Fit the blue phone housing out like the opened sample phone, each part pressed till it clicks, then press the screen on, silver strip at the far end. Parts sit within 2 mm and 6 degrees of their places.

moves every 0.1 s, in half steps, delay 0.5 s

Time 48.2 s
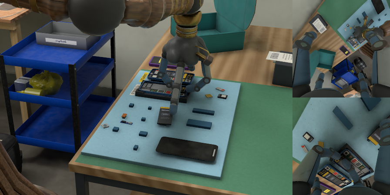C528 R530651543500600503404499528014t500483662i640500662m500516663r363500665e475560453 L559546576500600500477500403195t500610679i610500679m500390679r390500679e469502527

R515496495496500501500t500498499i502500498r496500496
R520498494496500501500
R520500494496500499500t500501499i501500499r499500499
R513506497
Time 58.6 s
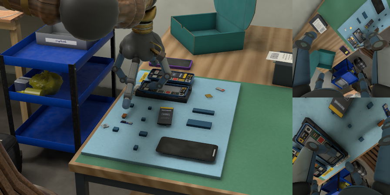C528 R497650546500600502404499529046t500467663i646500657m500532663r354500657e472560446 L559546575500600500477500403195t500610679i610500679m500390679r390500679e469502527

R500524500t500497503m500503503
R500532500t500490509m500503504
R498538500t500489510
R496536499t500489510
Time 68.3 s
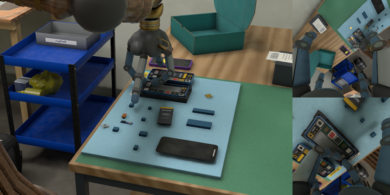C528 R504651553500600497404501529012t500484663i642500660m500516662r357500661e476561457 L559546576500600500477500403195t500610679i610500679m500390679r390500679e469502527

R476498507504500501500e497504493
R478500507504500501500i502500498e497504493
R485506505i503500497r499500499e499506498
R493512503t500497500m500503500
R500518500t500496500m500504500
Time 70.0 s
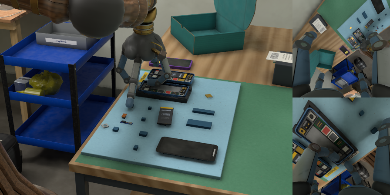C528 R500655555502600500404502529029t500479653i643500660m500528663r354500657e475563456 L558546575500600500477500403195t500610679i610500679m500390679r390500679e470503527

R486476437501506502500t500508494i500500499m500490495r505500504e483486441
R479478417500508502500t500504498i505500496m500499500r501500500e473492422
R474486401500512502500i503500497m500502501r499500499e463494407
R472492393500512500500i503500497e454492401
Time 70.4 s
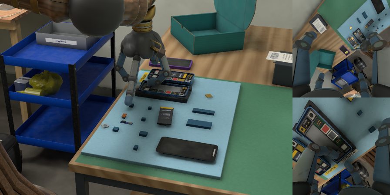C528 R500652554501600500404501529036t500471664i643500660m500527663r354500657e475561454 L559547576500600500477500403195t500610679i610500679m500390679r390500679e470503528

R473496389500512500500i505500496e447490401
R474498391500512502500i505500496
R479500407500510502500i505500496
R483500426498508501500i504500496
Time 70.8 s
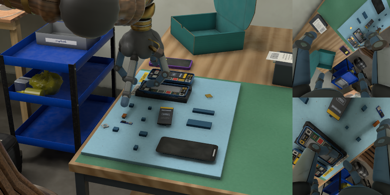C528 R497647539501600500406501534026t500475662i641500662m500521661r357500660e469558437 L559546575500600500477500403195t500610679i610500679m500390679r390500679e469502527

R486498447498506501500
R489498467498504501500
R494500482498504501500i504500497
R497500493
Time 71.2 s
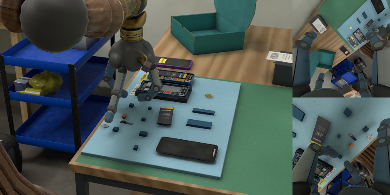C528 R491647515501600501410500543031t500475663i644500660m500525663r354500657e456557416 L559546575500600500477500403195t500610679i610500679m500390679r390500679e469502527

R499500498i503500497
hold
hold
hold
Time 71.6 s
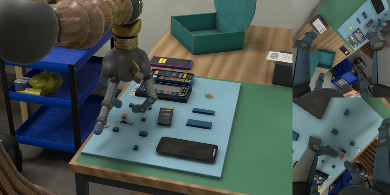C528 R488647504500600500412500547031t500475663i643500660m500525663r354500657e450556409 L558546575500600500477500403195t500610679i610500679m500390679r390500679e469502527

hold
hold
R499498504
hold
hold
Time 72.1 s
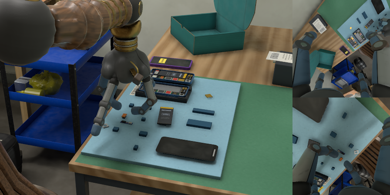C528 R488647503500600500412500547031t500475663i646500657m500525663r354500657e450556409 L559546575500600500477500403195t500610679i610500679m500390679r390500679e469502527

hold
R499514504502498499500e498508500
R499528504e496518499
R500532502502498499500e496520499
R500530502
R498524501
R498514501t500503500m500498500
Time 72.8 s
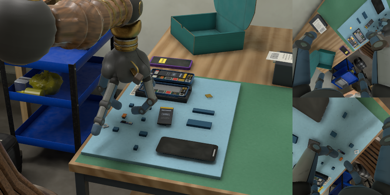C528 R488647503500600500412500547031t500475663i646500657m500525663r354500657e450556409 L559546575500600500477500403195t500610679i610500679m500390679r390500679e469502527

R498506501t500505500m500495500
Rt500505500
Rt500505500m500495500
Rt500501500m500499500
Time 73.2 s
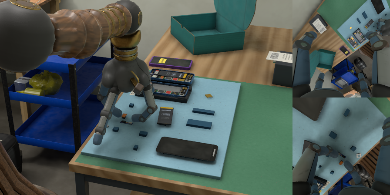C528 R488654504500600502411500546031t500475663i646500657m500525663r354500657e449560409 L559546575500600500477500403195t500610679i610500679m500390679r390500679e469503527

Rt500501499i497500502m500499499r503500502
Ri496500504r504500504
Ri496500504r504500504
Ri497500503r503500503
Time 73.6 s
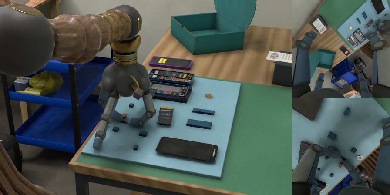C528 R488656504501600502411500546023t500479663i646500657m500522663r354500657e449561409 L559546575500600500477500403195t500610679i610500679m500390679r390500679e469503527

Ri499500501r501500501
hold
hold
R500492502
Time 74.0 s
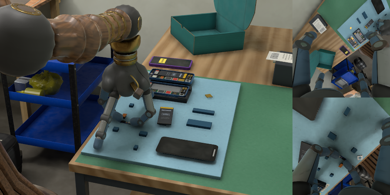C528 R488656504501600502411500546023t500479663i644500660m500522663r356500660e449561409 L559546575500600500477500403195t500610679i610500679m500390679r390500679e469503527

R499484504500502500500
R500472516500512500500
R505464530500524500500
R511470550500540500500
R515478567500556500500e541510553
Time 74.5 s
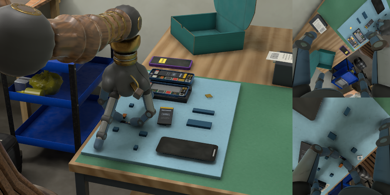C528 R489655504501600502411500546023t500479663i643500661m500522663r357500661e449561409 L559546575500600500477500403195t500610679i610500679m500390679r390500679e469503527

R518486580500566500500
R520490587500572500500
R518496589500576500500
R518498589498576500500e542528584
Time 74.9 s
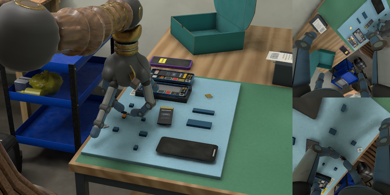C528 R490649510501600502422500562023t500479663i643500661m500522663r357500661e453560413 L558546575500600500477500403195t500610679i610500679m500390679r390500679e469503527

R518502589500576500500e537524585
R518504587500574498500
R515506575500564498500
R512504560500552498500
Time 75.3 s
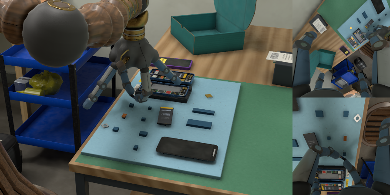C528 R495647528501600501466500594023t500479663i643500661m500522663r357500661e463566429 L559546575500600500477500403195t500610679i610500679m500390679r390500679e469502527

R508502543500536498500
R506502528500524498500
R503500515502514499500
R498498508502506499500e503496505
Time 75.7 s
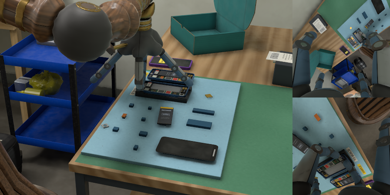C528 R499648545501600499515501599023t500479663i643500661m500522663r357500661e469570443 L559546575500600500477500403195t500610679i610500679m500390679r390500679e469502527

Re502494500
hold
R500500500
hold
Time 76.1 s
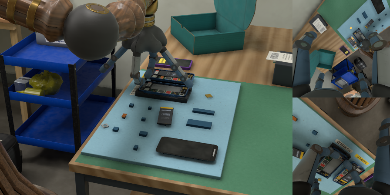C528 R501648554501600499541500591023t500479663i643500661m500522663r357500661e472574454 L559546576500600500477500403195t500610679i610500679m500390679r390500679e469502527

R498498500
hold
hold
hold
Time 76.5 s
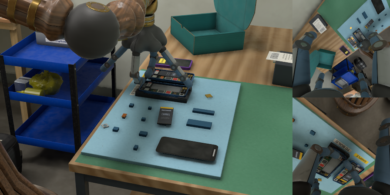C528 R501648554502600500542500591023t500479663i643500661m500522663r357500661e472573454 L559546576500600500477500403195t500610679i610500679m500390679r390500679e469502527

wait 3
R497498497
hold
R498500500
hold
hold
R499506498498502500500
R499512496496504499500
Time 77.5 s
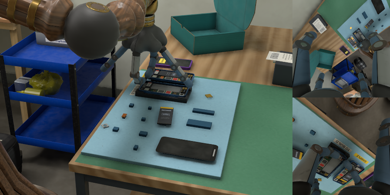C528 R501648554502600500542500591023t500479663i643500661m500522663r357500661e472573454 L559546576500600500477500403195t500610679i610500679m500390679r390500679e469502527

R499512498
R498508500498500500500
Rt500500499
Rt500499500m500501500
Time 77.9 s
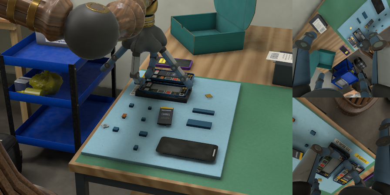C528 R501649554502600499542500591023t500479663i643500661m500522663r357500661e472573454 L559546576500600500477500403195t500610679i610500679m500390679r390500679e469502527

Rt500498500m500502500
Rt500498500m500503500
Rt500497500m500503500
Rm500503500
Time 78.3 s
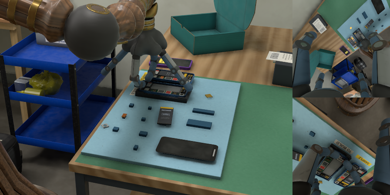C528 R501651553502600497543501590023t500479663i643500661m500522663r357500661e472574455 L559546576500600500477500403195t500610679i610500679m500390679r390500679e469502527

hold
hold
hold
R498496500t500499500
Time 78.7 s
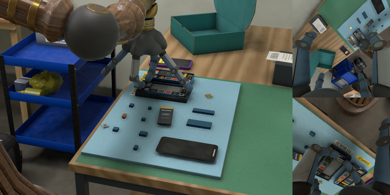C528 R501651553502600497543502590027t500477663i643500661m500524663r357500661e472574455 L559546576500600500477500403195t500610679i610500679m500390679r390500679e469502527

R498492501500504500500m500501500
R495492503500520500500t500499500i501500499m500500501r499500499
R491496504502540500500i502500498r498500498
R488500505502564500500r497500498e493522503
R488500505502582500500i503500497e493526504
R488498507502590500500i504500496m500500499r497500497e490534506
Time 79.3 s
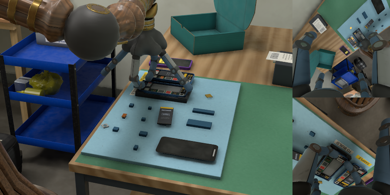C528 R501651553502600497543502590031t500475663i643500661m500526663r357500661e472574455 L559546576500600500477500403195t500610679i610500679m500390679r390500679e469502527

R486500507502592500500i505500496e486540505
R484500506502590500500e486536505
R486498507502586499500e486534505
R488498505500570498500i501500499e488530505
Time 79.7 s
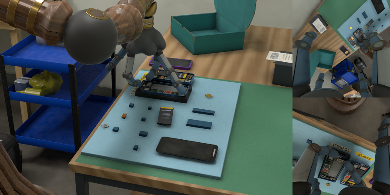C528 R500650554501600498574501567032t500474663i642500661m500526664r357500660e471578455 L559546576500600500477500403195t500610679i610500679m500390679r390500679e469502527

R491500504500550500500e491524504
R493506503500526500500e493516503
R498512501500508498500t500497499m500503500
R500520500t500496499m500504500
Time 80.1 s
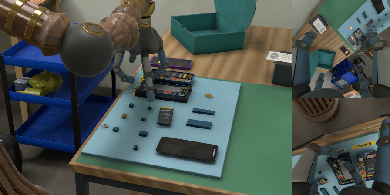C528 R497650555499600499600501503032t500474663i645500658m500526663r355500658e468587456 L559546576500600500477500403195t500610679i610500679m500390679r390500679e469502527

R500524498t500497500m500503501
R500528498t500497500m500507503
R500532498m500509506
R498530500t500498500m500512510
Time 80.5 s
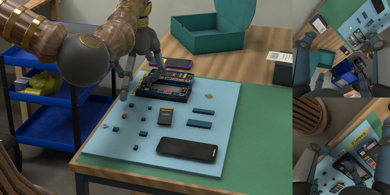C528 R496651556500600500596500471032t500474663i646500657m500526663r355500658e466591457 L559546576500600500477500403195t500610679i610500679m500390679r390500679e469502527

Rm500516514
Rm499518516
Rm499520517
R494522501m499523519
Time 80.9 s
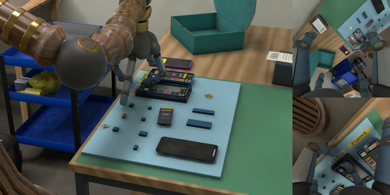C528 R497654556502600500596499471033t500471663i646500657m500523655r355500658e465592457 L558546575500600500477500403195t500610679i610500679m500390679r390500679e469502527

R494516501m500525520
R494500499m500528522e504494501
R495486495501494506500t500505500m500513513
R498478483501484506500t500511500m500500506
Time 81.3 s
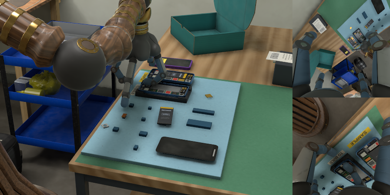C528 R497655556503600500596497471033t500469663i646500657m500522652r355500658e465592457 L558546575500600500477500403195t500610679i610500679m500390679r390500679e470503527

R496474466499470504500t500512500m500490500
R487472452499452504500t500502498i498500502m500489494r501500501
R484476439498438501500t500509492i495500504m500477485r506500505e493466441
R480484427498430501500t500502501i500500499m500497500r499500499e488462429
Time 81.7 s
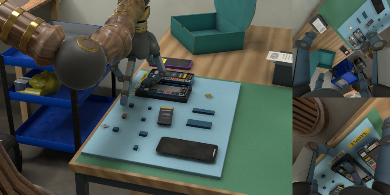C528 R496653556502600500596498472038t500469663i646500657m500527661r355500658e466590457 L558546576500600500477500403195t500610679i610500679m500390679r390500679e470503528

R481488424498424501500t500505499i499500500m500494498r501500501e481468426
R482494422498422501500t500509495i495500504m500489493r505500504e477468425
R482498422498422500500t500498502i502500498m500503503r498500498e472466426
R482500422498422500500t500497504i503500498m500506505e468466427
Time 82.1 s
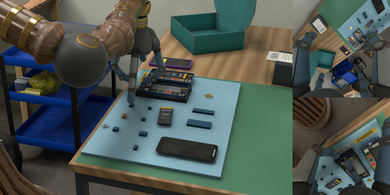C528 R495647548500600499600500500023t500478662i645500658m500521662r355500658e465585447 L559546576500600500477500403195t500610679i610500679m500390679r390500679e469502527

R480500427498426500500e467468432
R484498439498438500500e470470444
R487498452498452500500
R491498467498466500500
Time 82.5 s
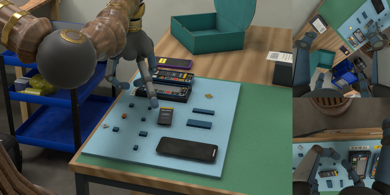C528 R491646530502600499583499556002t500487657i642500661m500509655r359500661e460577429 L559546575500600500477500403195t500610679i610500679m500390679r390500679e469502527

R495500478498478500500
R496500489498488500500
hold
R498498501500500502500
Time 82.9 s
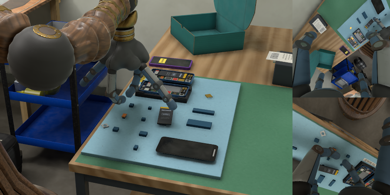C528 R487646515503600499543499590016t500482663i646500657m500518662r354500657e452571416 L559546575500600500477500403195t500610679i610500679m500390679r390500679e469502527

hold
R500498502500500500500
hold
hold
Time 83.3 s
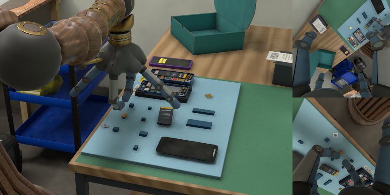C528 R486646510504600499529500596016t500482663i646500657m500518662r354500657e451569413 L559546575500600500477500403195t500610679i610500679m500390679r390500679e469502527

hold
hold
hold
R497500503
hold
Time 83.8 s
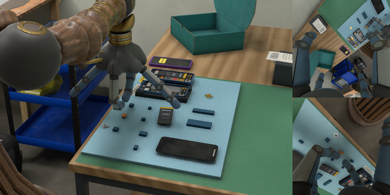C528 R486646511503600499529500596016t500482663i646500657m500518662r354500657e451569413 L559546575500600500477500403195t500610679i610500679m500390679r390500679e469502527

hold
R500512502
R501528502
R500534502
R500530502
R500522502
R498514501t500503500m500498501
R498506501t500505500m500496501
Rt500505500m500495500
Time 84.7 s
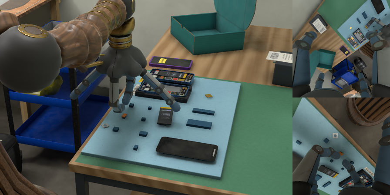C528 R486649511503600499529500596016t500482663i646500657m500518662r354500657e450571414 L559546575500600500477500403195t500610679i610500679m500390679r390500679e469502527

Rt500505500m500494500
Rt500500499m500497499
Rt500502498i498500502m500498498r502500502
Ri496500503r503500503
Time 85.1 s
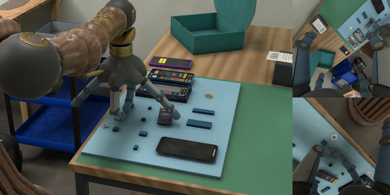C528 R486655511503600499529500596014t500483663i646500657m500517663r354500657e450574414 L559546575500600500477500403195t500610679i610500679m500390679r390500679e469502527

R498500501r504500504
Ri498500502r504500503
Ri498500502r503500503
hold
